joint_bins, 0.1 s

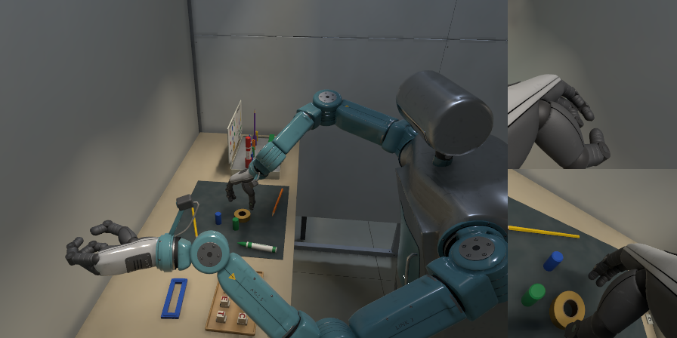R joints 119 37 -113 99 60 -76 100, 631 -226 67, 0 0 -100, 86 -51 0, 68, tips 15 5 124, 21 88 125, 4 88 125. L joints 75 24 -21 79 -4 -46 126, 816 310 357, 90 -43 6, -43 -90 2, 7, tips 18 -31 106, 18 -63 108, 6 -44 74. Torso joints 158. Base. Camera 457 770 776, 11 -86 -50, -99 -13 -1

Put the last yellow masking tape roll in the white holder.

126 127 127 128 126 129 128 182 128 127 128 128 128 128 128 129 128 128 128 128 128 128 128 128 19 128 128 128 128 128 128 128 128 128 128 128 128 128
